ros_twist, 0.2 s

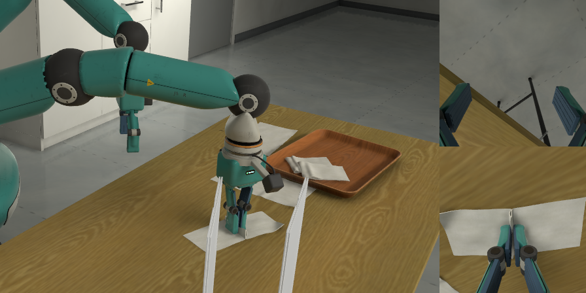R 596 -451 748, 0 -1 -100, -96 -29 0, 2. L 463 -87 756, 0 0 -100, 0 100 0, 96. Camera 267 -1329 1280, 29 88 -38, 96 -28 7

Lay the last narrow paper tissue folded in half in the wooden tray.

right_twist: {linear: {x: 0.000, y: 0.000, z: 0.011}, angular: {x: 0.00, y: 0.00, z: 0.00}}
right_gripper: {position: 0.005}
left_twist: {linear: {x: 0.000, y: 0.000, z: 0.000}, angular: {x: 0.00, y: 0.00, z: 0.00}}
left_gripper: {position: 0.096}
